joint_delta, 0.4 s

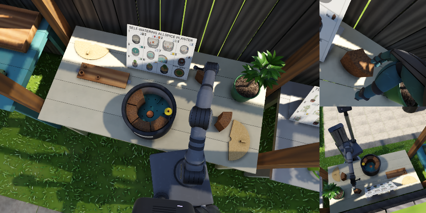R joints 11 47 -14 73 2 40 23, 578 -204 186, -18 16 -97, 71 -66 -24, 72, tips 13 -3 105, 20 82 106, 6 82 105. Torso joints 577. Base. Camera 81 142 1395, 28 -4 -96, -14 -99 0

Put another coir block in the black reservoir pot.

R499494499507500497500501t500500500m500500500 B545481500
